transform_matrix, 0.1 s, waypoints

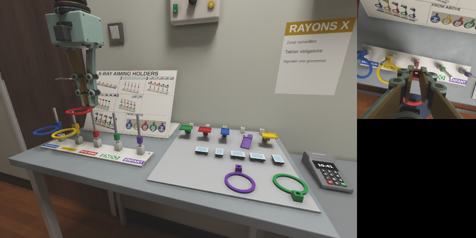R 550 46 183, 1 1 -100, 7 -100 0, 15. Camera 135 -400 284, 90 30 -31, 31 -95 -1
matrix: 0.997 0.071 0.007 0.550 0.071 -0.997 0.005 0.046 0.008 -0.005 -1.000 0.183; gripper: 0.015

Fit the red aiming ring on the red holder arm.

matrix: 0.998 0.066 0.005 0.550 0.066 -0.998 0.002 0.046 0.005 -0.002 -1.000 0.180; gripper: 0.000
